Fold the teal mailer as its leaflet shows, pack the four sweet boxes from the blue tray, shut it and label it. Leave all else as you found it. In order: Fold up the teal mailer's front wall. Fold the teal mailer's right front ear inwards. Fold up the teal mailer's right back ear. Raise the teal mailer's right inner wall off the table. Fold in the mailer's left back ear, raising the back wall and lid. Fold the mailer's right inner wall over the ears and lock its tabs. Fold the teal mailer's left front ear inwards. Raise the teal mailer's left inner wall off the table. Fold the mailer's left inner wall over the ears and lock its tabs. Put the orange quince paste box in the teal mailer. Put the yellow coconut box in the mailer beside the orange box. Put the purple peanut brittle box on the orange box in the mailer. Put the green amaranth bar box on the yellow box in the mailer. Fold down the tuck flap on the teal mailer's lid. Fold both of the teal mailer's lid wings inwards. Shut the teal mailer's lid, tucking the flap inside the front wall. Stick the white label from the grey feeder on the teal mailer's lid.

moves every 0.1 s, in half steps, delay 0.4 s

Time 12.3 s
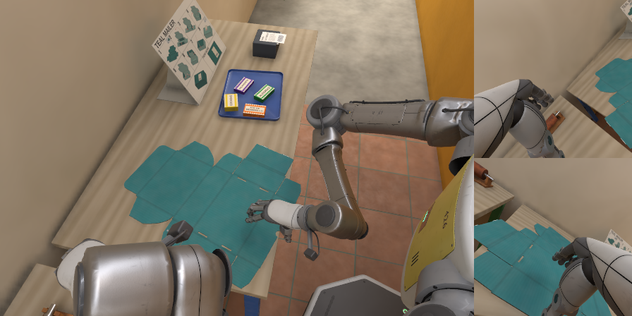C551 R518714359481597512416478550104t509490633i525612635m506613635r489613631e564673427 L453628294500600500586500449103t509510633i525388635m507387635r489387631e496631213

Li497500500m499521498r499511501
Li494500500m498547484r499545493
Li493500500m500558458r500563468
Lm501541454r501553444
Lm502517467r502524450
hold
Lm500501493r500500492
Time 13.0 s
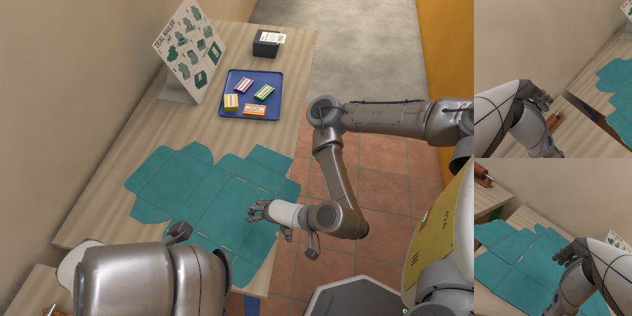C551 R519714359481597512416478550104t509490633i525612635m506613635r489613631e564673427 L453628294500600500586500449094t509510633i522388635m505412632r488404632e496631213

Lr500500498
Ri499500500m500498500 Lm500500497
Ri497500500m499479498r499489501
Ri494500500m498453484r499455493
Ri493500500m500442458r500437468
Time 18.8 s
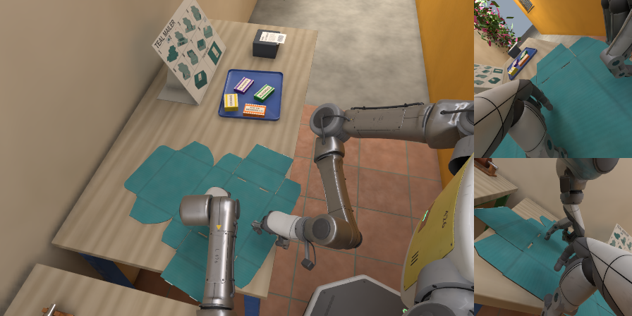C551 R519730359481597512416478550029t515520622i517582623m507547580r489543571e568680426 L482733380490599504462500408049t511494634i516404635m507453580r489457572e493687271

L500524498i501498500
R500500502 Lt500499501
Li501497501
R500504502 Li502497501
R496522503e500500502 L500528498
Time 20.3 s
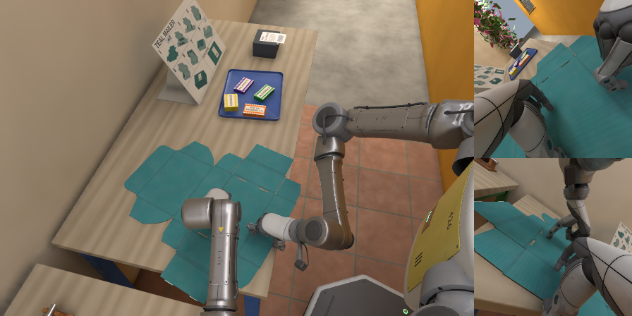C551 R515735361481598512416478550036t514513622i517582623m507547580r489543571e569680426 L482734381490599506462501408049t511495634i516406635m507453580r489457572e494687271

R492492510496500493500t503517499 Lt500497500
R490486510496498489500t503518498e495478513
R488484513493498487500t504520497e493474516 Li502491500
R486480513491500486500t504521497e495474517
R484480513491500486500t504522496 Li503492500
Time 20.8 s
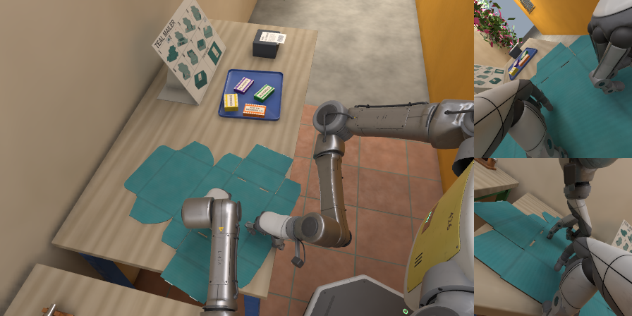C551 R514735361484598509416482551037t513511623i517582623m507547580r489543571e569679427 L482734381489599505462501407049t511495634i516406635m507453580r489457572e494687272

R488486509494500491500t504523495
Rt505524494
hold
hold
Rt504522495
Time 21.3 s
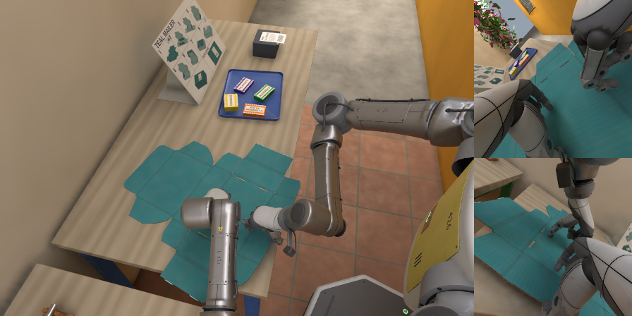C551 R513731362497600502414497551036t513512624i517582623m507547580r489543571e568674431 L482734381489599506462501408049t511494634i516404636m507453580r489457572e493687272

R488496509500500500500t504521495 Lt500498501
R481488514496500491500 Li504492499
R475480519490500484500t504520496
R472478522488500480500 L504540497
R470480523488500480500
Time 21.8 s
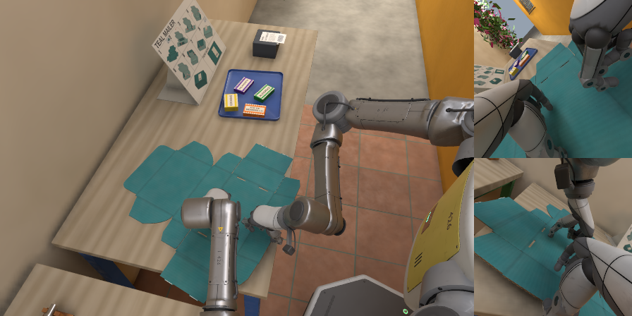C551 R514731362498600501414498551034t514514623i517582623m507547580r489543571e568674431 L482734381489599506462501408049t511494634i516404636m507453580r489457572e493687272

R468484523488500480500t504520496
R470486523490500482500t504519497 Li503494500
R484482520496496493500e499474513 Lt500499500
R501480516501492506500e508478519 Li503495501
R519478512508488519500t502511498
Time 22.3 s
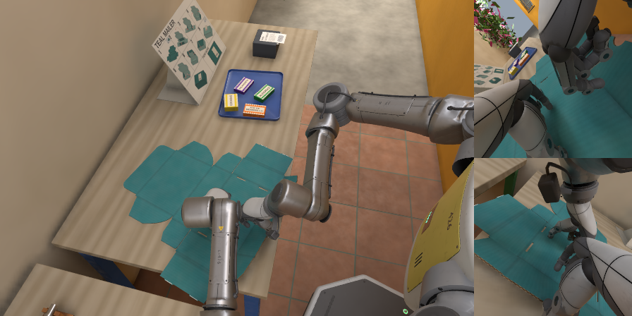C551 R510725364515599491415517550035t514514622i517582623m507547580r489543571e567668434 L482734381489599505462500407049t511493634i516403635m507453580r489457572e493687272

R537480509514488526500t499494502 L503538495
R556502513516492529500t498489502 L503536495
R568526521514496530500t498491502 L504534497t500498500i502498500
R571540528514500530500t499495501 L504532497t500493500i500506500m500500498r500500498
R569548535515500532500e559546520 Lt501486500i501513500m500500496r500500497
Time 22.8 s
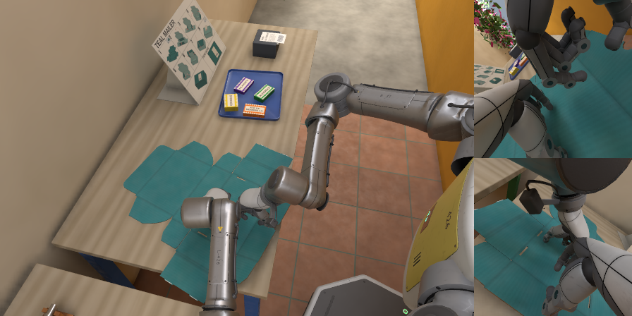C551 R510719368512599494411514544018t517531619i517582623m507547580r489543571e568663438 L482734381490599506462501407050t511494634i516403636m507453580r489457572e494687272

R558558545515500532500e564540523 Lt501485500i501515500r500500497
R543558548512500528500e564532521 Lt501488500i501511500m500500497r500500497
R523538532507500515500 Lt500491500i501508500m500500497r500500497
R508514511503500504500 Lt500493500i501506500m500500497r500500497
Lt500494501i501504501m500500497r500499497
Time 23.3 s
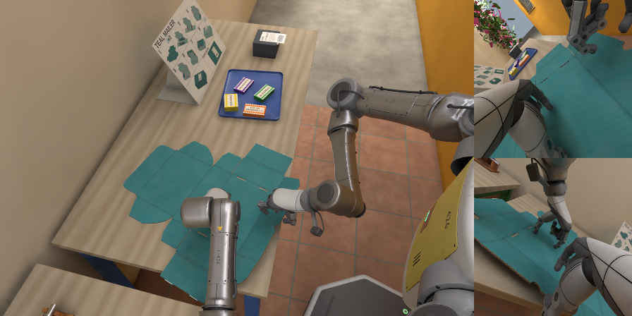C551 R526728375483598508411481542028t515520622i517582623m507547580r489543571e581672444 L482734381490599505462501408050t511495634i516404635m507453577r489457569e493687272

Lt500495501i501503501
Li501502501m500500501r500499501
Lt500497500m500500503r500500502
R498502500 Li501501501r500500503
R496502499 Lm500500503
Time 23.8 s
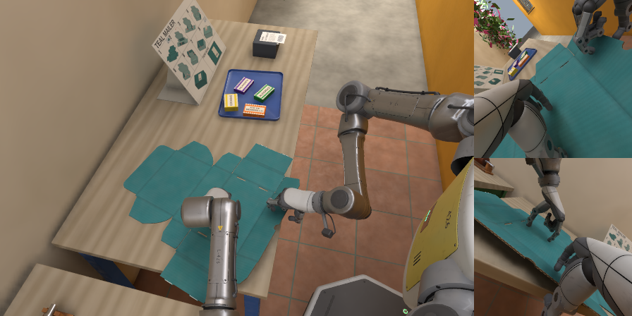C551 R530734381473596513414471541028t515520622i517582623m507547580r489543571e590676447 L482734381490599505461501408050t511495634i515404635m507453573r489456565e493687272

Lt500498500r500500502
Lm500500502
Lr500501502
Lm500500501
R494502509500500498500
R484504522497500495500 Li501500500m500500501
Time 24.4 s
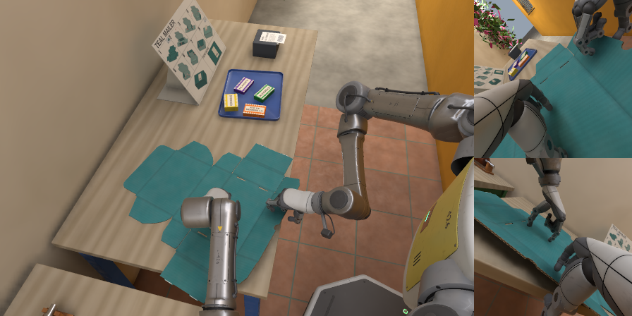C551 R530734381474596513413471541028t515520622i517582623m507547580r489543571e590677446 L482734381490599506461501408050t511495633i515404635m507453577r489456568e493687272

R481502526494500491500
R487500525496500489500
R484482522496500493500e498464519
R478456523497500496500e492450520
R465442528
R451444537
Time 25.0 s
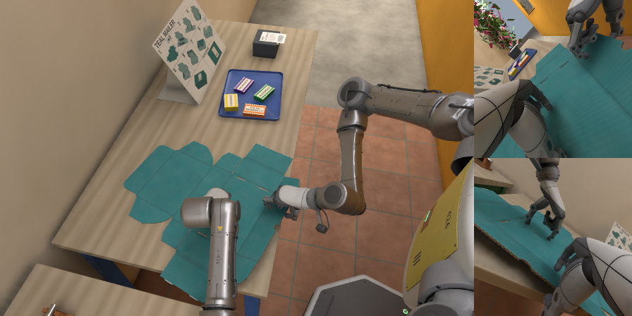C551 R527735384477597511412475541028t515520622i517582623m507547580r489543571e591673449 L482734381490599506461501408050t511495633i515404635m507453578r489457570e493687272

R438462544e493450514
R429482550t501504499e492458510
R431504549t501506499e493476504
R440524547t502507499e496496499
R457532538t502508499e500508498
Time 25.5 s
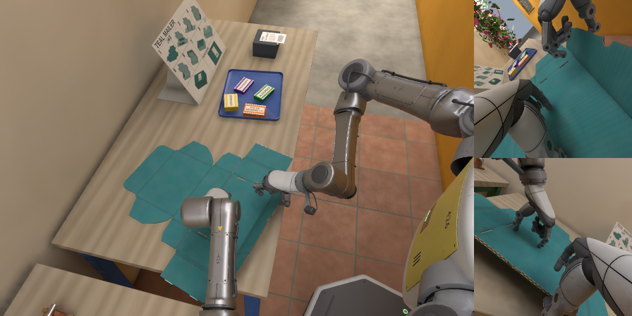C551 R520724391481598508412479542032t514516623i517582623m507547580r489543571e590661454 L482734381490599505461501408050t511495633i515404635m507453579r489457570e493687272

R473532528e499510496
R485526517t502509499e501512496
R490522512t502510501
R506510509500492498500t502511501
R526494507498478492500t502512502
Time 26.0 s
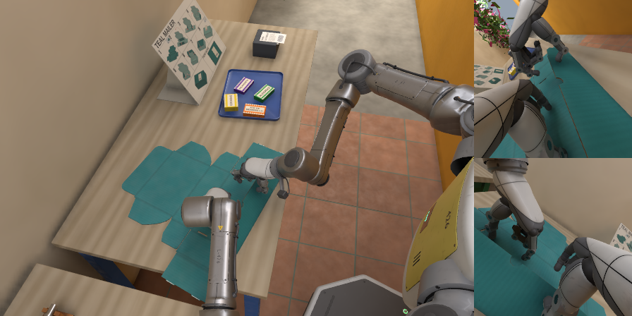C551 R504726403482598508411480542032t514516622i517582623m507547580r489543571e588656455 L482734381489599505462500408050t511494633i514403635m507453579r489457570e493687272

R544484507498468488500t502510502
R558482502495464487500t501506502
R563488499497464486500t500502501e549448531
R561498499498464488500t500499501e544452524
R555504501498462488500t500498500
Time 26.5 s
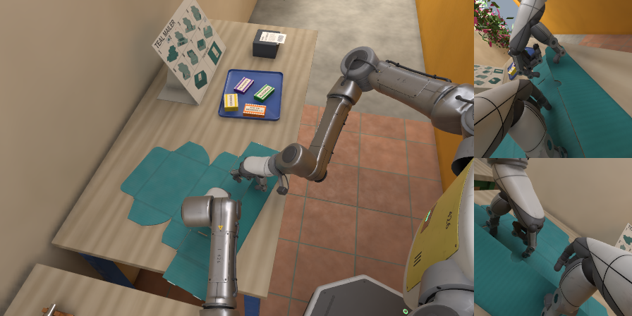C551 R505726404485599506408484535027t515522621i517582623m507547580r489543571e591653457 L481734381489599505462500408049t512493633i513402635m507453579r489457570e493687272

R552508503500462490500t500497500
R545508511500468492500t500496500
R537504523498480492500t499495499
R523500522499490494500
R510500510
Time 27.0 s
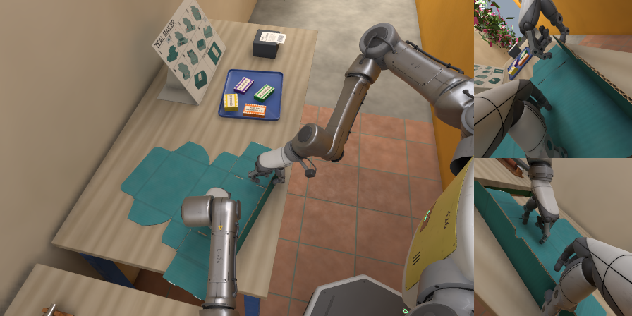C551 R521724404495600501400495503023t516526623i517582623m507547580r489543571e603640464 L482734381489599505462500408049t511493633i513403635m507453579r489457570e493687272

Rt500499500
hold
hold
R492502489501508504500 L504532491
R482504473500522510500 L504534491
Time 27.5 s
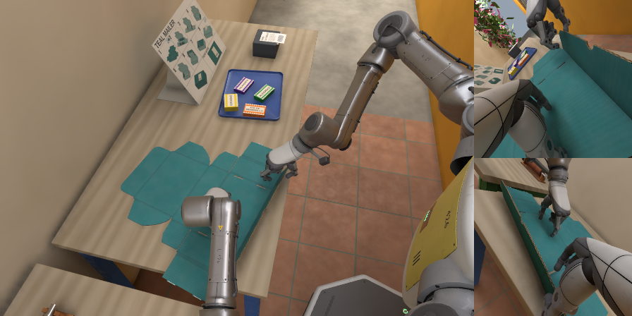C551 R530725408500600500401500486028t515520622i517582623m507547580r489543571e611634467 L482734381489599505462500408049t511494633i513403635m507453579r489457570e493687272

R476504462500532512500 L502536491
R473504461501534514500e463566481
R474500465501534514500e461558480
R475494470503534514500e458554476
R477492476503532514500e458548474
R474490483502530512500
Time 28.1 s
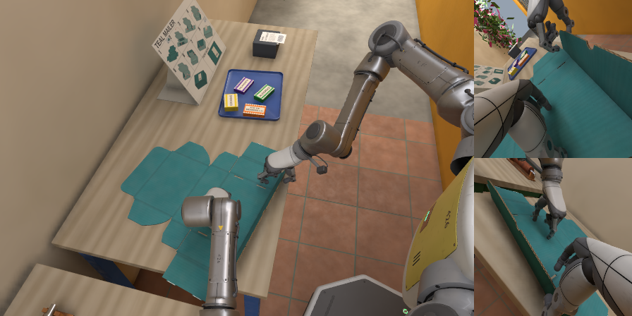C551 R526725404494600500400494500029t515520622i517582623m507547580r489543571e608642466 L482734381489599505462500408049t511494633i513403635m507453579r489457570e493687272

R465490497504524507500
R451488512503518505500
R445494522e473494489
R444504526e478488492
R447516528t501503500e484496493
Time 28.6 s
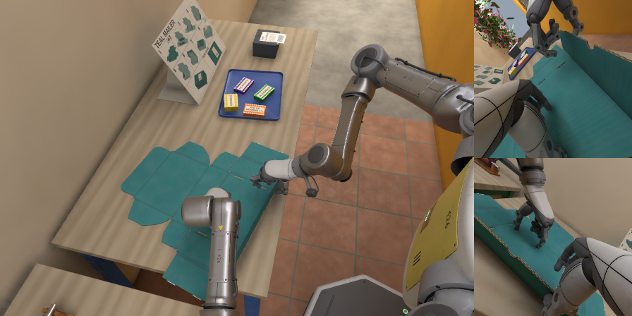C551 R519723397483598505406482530029t515519622i517582623m507547580r489543571e597656459 L482734381489599505462500408049t511494633i513403635m507453579r489457570e493687272

R453526528e490508492
R465532526t501505500e494512493
R474536522t501506499e496516493
R482534520t502511500
R490530519t502514502
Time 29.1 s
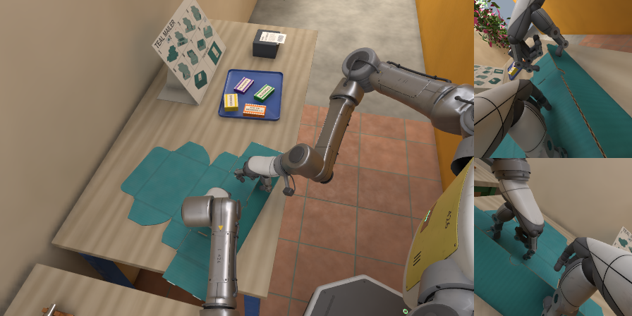C551 R506724402481598508410480538032t514516622i517582623m507547580r489543571e591656456 L482734381489599505462500408049t511494633i513403635m507453579r489457570e493687272

R493524516t503517503
R493524516503500504500t503519504
Rt503521504
Rt504522504
R507512513500490502500t503522503
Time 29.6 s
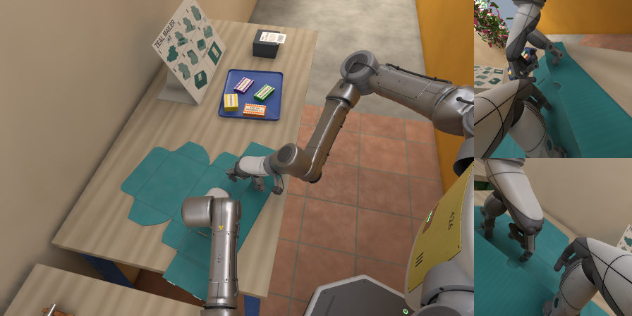C551 R500727405483598507409481538038t513510619i517582623m507547580r489543571e589657455 L482734381488599505461500408049t512493633i513402634m507453579r489457570e493687273

R527494513497476495500
R546484513496468491500 L505536493
R560482506498464488500e552444534
R564488501498462488500t500501500e549444529 L504534491
R562496501498462488500t500496500e550454524 L504532491
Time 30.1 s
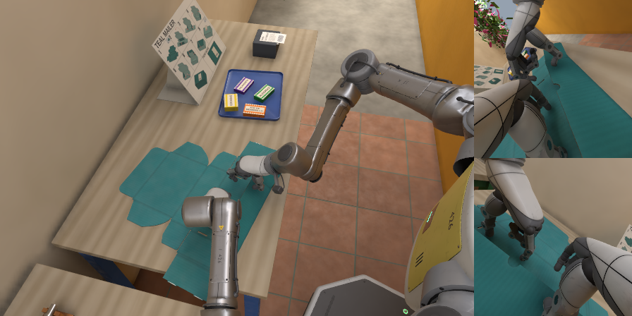C551 R502727406485599506407484534026t515522623i517582623m507547580r489543571e592653458 L481734381488599505462500408049t512493633i513402634m507453579r489457570e493687272

R558502502498462490500t499494500e543458518 L504530491
R552508503500462490500t499492499e536458515
R546506513500468492500t499492499
R537502523498480492500t499493499
R525500521499490494500t499495499
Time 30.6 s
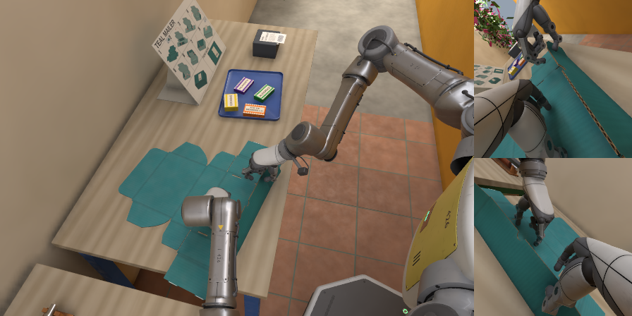C551 R516724407493600501400493505016t517532623i517582623m507547580r489543571e603642464 L481734382489599505462500408049t511493633i513402634m507453579r489457570e493687272

R510500510
Rt500498500
hold
hold
hold
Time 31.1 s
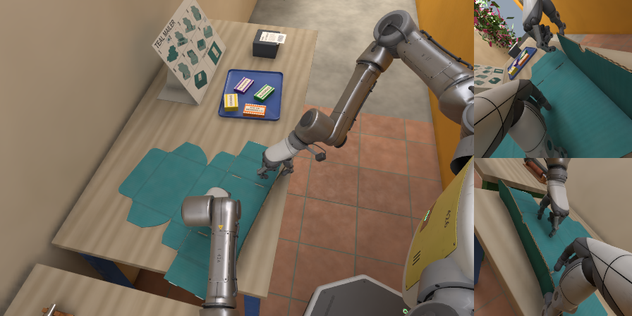C551 R528725412500600500402500481028t515521622i517582623m507547580r489543571e612633467 L481734382489599505462500408049t511493633i513402634m507453579r489457570e493687272

hold
hold
R499500496
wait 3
Re506514501
Re519534502
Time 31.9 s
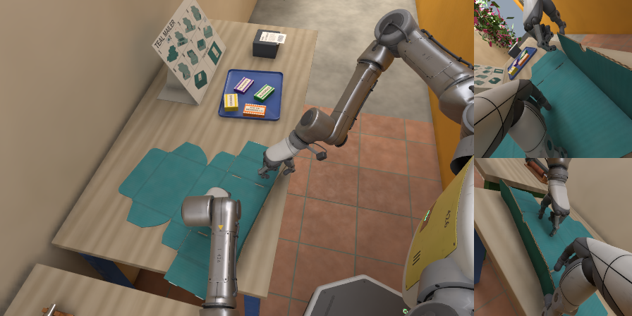C551 R528725411500600500402500481029t515519622i517582623m507547580r489543571e612633467 L481734382489599505462500408049t511493633i513402634m507453579r489457570e493687272

Re529550502
Re533562499
Re534566497
Re529568492
Re529566490
Re528570486
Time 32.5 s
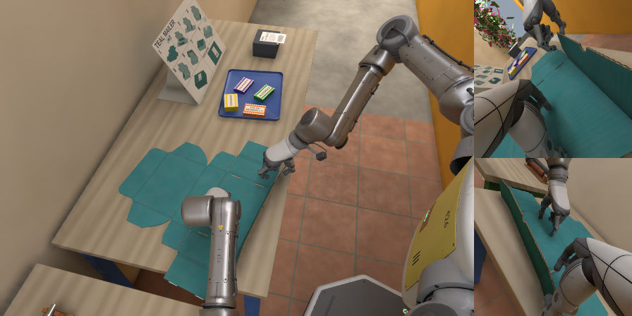C551 R528725411500600500402500481029t515519622i517582623m507547580r489543571e616639467 L481734382489599505462500408049t511493633i513402634m507453579r489457570e493687272

Re523568483
hold
Re503516495
hold
hold
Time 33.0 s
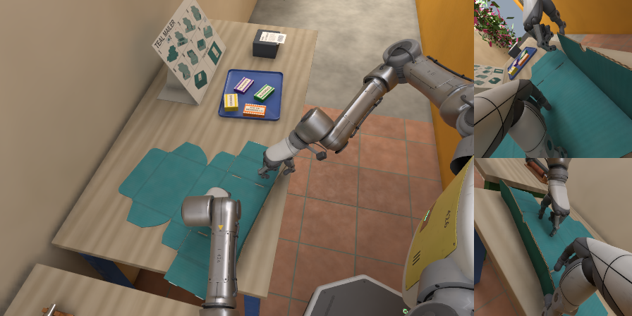C551 R528725411500600500402500481029t515519622i517582623m507547580r489543571e626661464 L481734382489599505462500408049t511493633i513402634m507453579r489457570e493687272

R498500500500484500500t500499501i500501501
R494500501500468500500
R493500504500464502500
R494500501498464502500
R495500503498464500500
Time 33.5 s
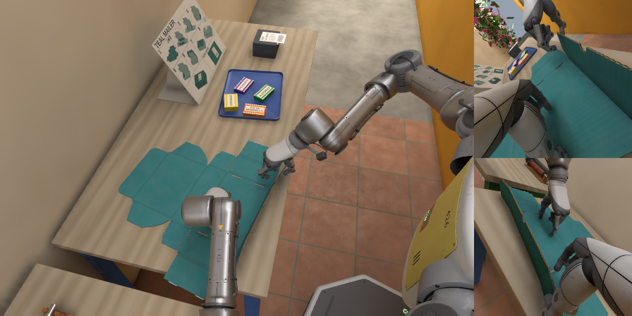C551 R528725411500600500402500480029t515519622i517582623m507547580r489543571e626661464 L481734382489599505462500408049t511493633i513402634m507453579r489457570e493687272

R492500502500462500500t499497502i499502502
R492498502500462500500i499503502
R492496500500464498500t499497502
R492496500500464498500t499498502
R491496498500462498500t499497502i500501501
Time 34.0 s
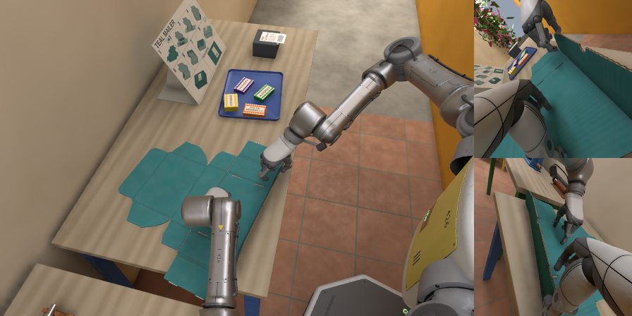C551 R527725412499600499413499451030t514519623i517583624m507547580r489543571e623652466 L481734382489599505462500408049t511493633i513402634m507453579r489457570e493687272

R489496496500462498500t499495503i500503503
R485494497502462498500t500498501i501501502
R483494495500464500500t499494502i501504504
R480492494498464500500t499497499i500501501
R480490492494468501500t499493502i500504504
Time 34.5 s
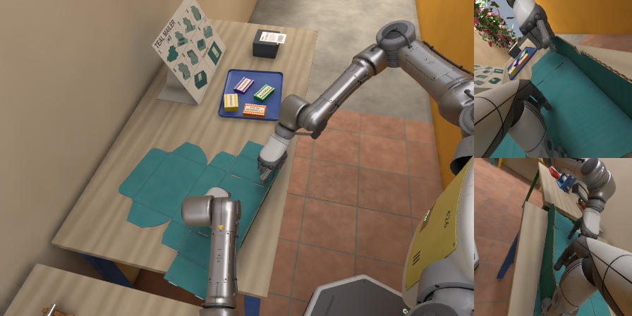C551 R524725413499600499438499421037t513514627i516586627m507547580r489543571e610639466 L481734382489599505462500408049t511493633i513402634m507453579r489457570e493687272

R480490492488472502500t499492502i500504504
R485488495478476505500
R489486498471480506500t500498499i500499499
R493488497469480507500t500498501i500501501
R495488497470478504500t500500501i500500501
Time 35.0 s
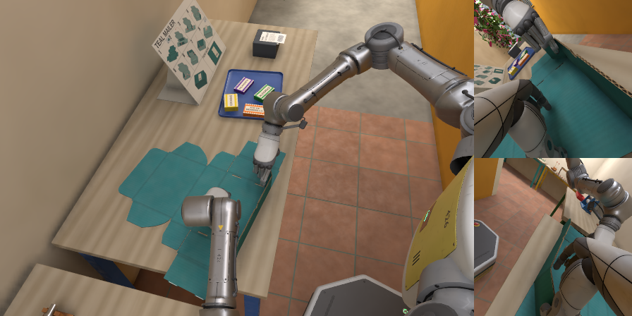C551 R519723411498600496466495406047t512506629i516591632m507547580r489543571e602643464 L481734382489599505462500408049t511493633i513402634m507453579r489457570e493687272

R495488497472476504500t500499502i500504502e472534481
R495490497474474503500t500498501i500505501
R499494496482470500500
R501498494491464498500t500502500i500498500
R502498491497462496500t500500501i500499500
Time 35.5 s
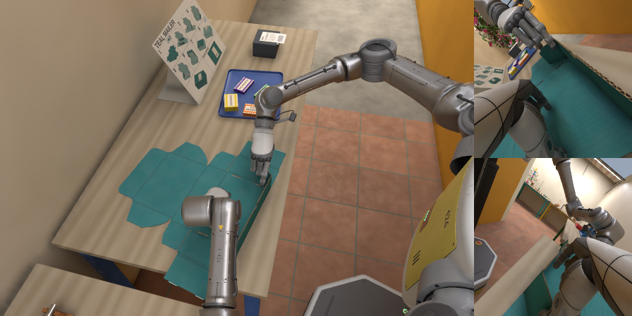C551 R517719410495596472485472405054t511501631i516594635m507547580r489543571e601652462 L481734382489599505462500408049t511493633i513402634m507453579r489457570e493687272

R502500491500464498500t500497500i500504500
R504502489506464501500
R505504487515466501500t500503500i500499500e457486478
R505506483524472505500t500502501i500499500e469478488
R502508481528482508500t500499501i500503500e485478497
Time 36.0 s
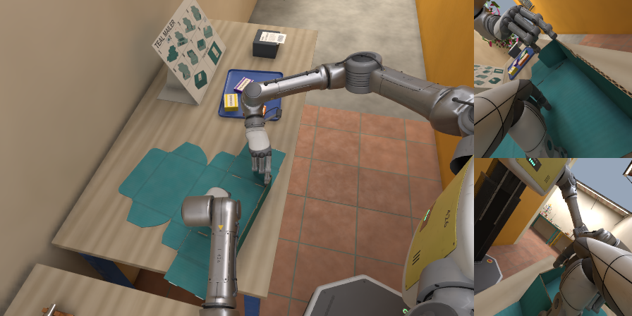C551 R518717409505591458512458410056t511500632i516597635m507547580r489543571e590657455 L481734382489599505462500408049t511493633i513402634m507453579r489457570e493687272

R498512482531494510500t500498500e495478503
R496514482533502511500t500499500
R492512479529510512500t500501500
R488510480524516509500
R491504488513512505500t500502501
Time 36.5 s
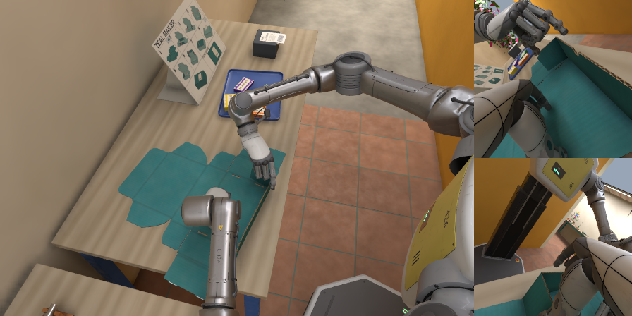C551 R519719406511596474538472412060t510498633i516601636m507547580r489543571e582654452 L481734382489599505462500408049t511493633i513402634m507453579r489457570e493687272

R497500495505504503500
Rt500502501
Rt500502500
R500500498500502500500t500502500
R491502488502512502500
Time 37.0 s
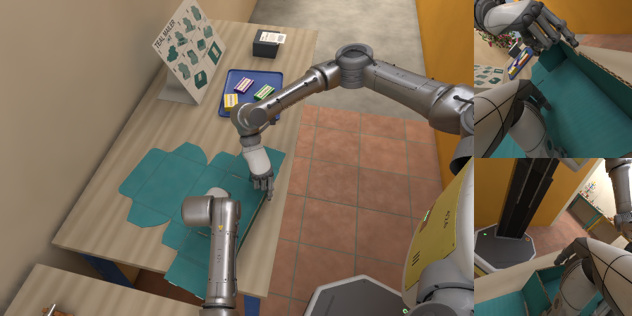C551 R516722402502600497531497405062t510498633i516604636m507547580r489543571e582649453 L481734382489599505462500408049t512493633i513402634m507453579r489457570e493687272

R483504475504522501500
R481502469504522501500
R483500467502518502500
R487500466500518500500
R491500467500520500500t500501501e495498497
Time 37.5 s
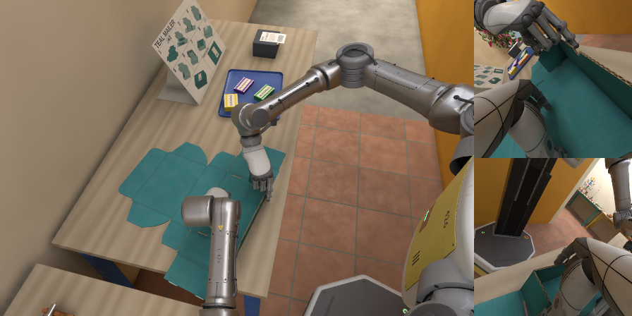C551 R515722401500600499527499404060t510500633i516604636m507547580r489543571e583649454 L481734382489599505462500408049t511493633i513402634m507453579r489457570e493687272

R493500467500524500500i499499500e502496502
R495500468498526502500e505500503
R501500473498526502500
R502500479498524500500i499500499
R501500487498514500500
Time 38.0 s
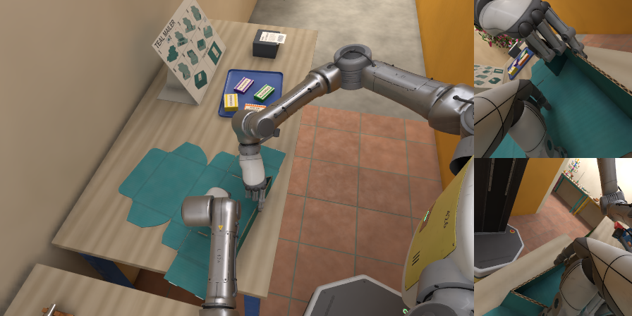C551 R511722393500600501508501400061t510499633i517604636m507547580r489543571e581649453 L481734382489599505462500408049t511493633i513402634m507453579r489457570e493687272

R499496496
R500480502t500501500
R502460508t500499500i500496500
R502448518502502500500t500498500i500492501
R498446531i500489498
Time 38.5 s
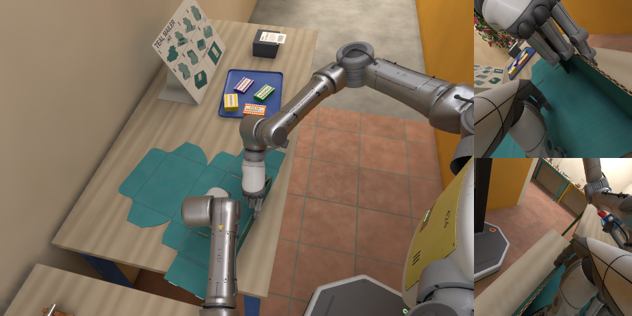C551 R511722386500600500487500401060t510499634i516602635m507547580r489543571e583649454 L481734382489599505462500408049t511493633i513402634m507453579r489457570e493687272

R493462555500508498500i500489494e522472516
R488480578498516498500t500499500i500490491e530482518
R486496591498518500500t500499500i500491491e530492516
R487504595500520500500t500513501i500491501m500500499r500500499
R485508595502520500500t500500499i500500499m500499500r500500501
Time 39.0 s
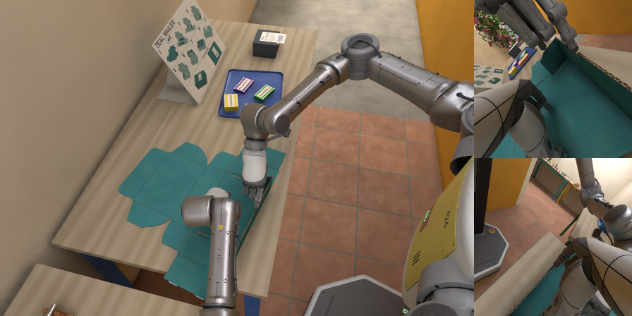C551 R511712390500600501487501401058t510498634i516595635m507547580r489543571e586643457 L481734382489599505462500408049t512493633i513402634m507453579r489457570e493687272

R485510593500520500500t500501499i500499497m500499500
R480512592498520500500t500500499i500501495m500500501
R472514590496518501500t501506500i500499498
R455526577491514504500t502509497
R439534558486508509500t502510494e449546470
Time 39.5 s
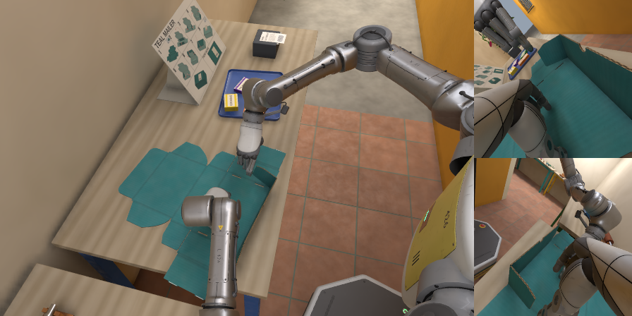C551 R508710414500600500470500405044t511504635i516581628m507547580r489543571e594640461 L481734382489599505462500408049t511493633i513402634m507453579r489457570e493687272

R432542545482504510500t502510492e431550455
R434544534482500510500t501505494e418550440
R449548521486500509500t501504495e422546439
R466550511491500506500t501503496
R484548503t501504497
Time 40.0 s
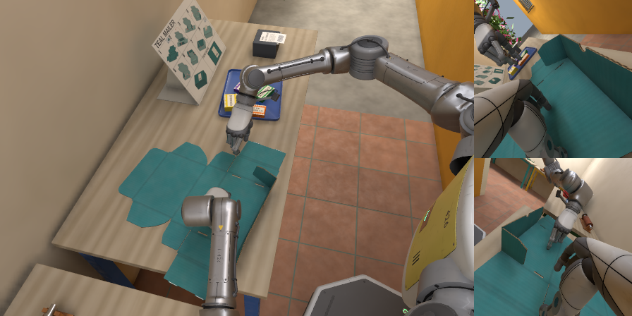C551 R498716437497600492457491410038t512510631i516581623m507547581r489543572e591648458 L481734382489599505462500408049t511493633i513402634m507453579r489457570e493687272

R495540497t500508501i501492498m500500498r500500498
R500522498t500500501i500501500m500500499r500500499
R502506498t500500499
Rt500498499i499504501m500500501r500500501
Rt500500499i500501500
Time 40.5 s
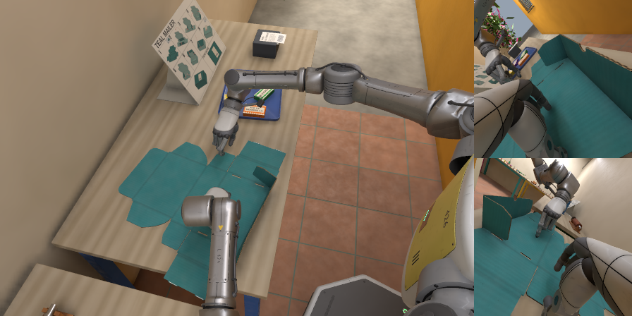C551 R486729442491597479458477412030t514518622i516581623m507547581r489543572e573658444 L481734382489599505462500408049t511493633i513402634m507453579r489457570e493687272

hold
hold
hold
hold
R500498498
hold
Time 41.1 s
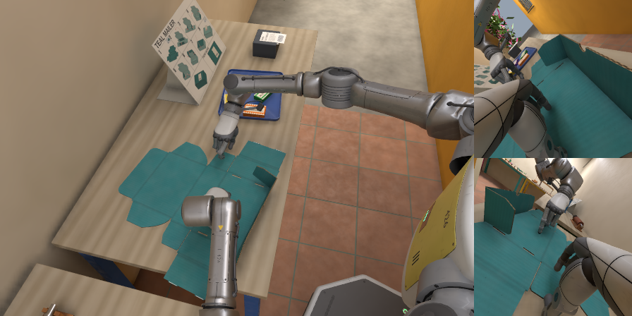C551 R486732442490597480458478412028t515520622i517581623m507547580r489543571e572660443 L481734382489599505462500408049t511493633i513402634m507453579r489457570e493687272

R502498498
hold
R502506498
R499520494
R498526490
R498516488
R495506487
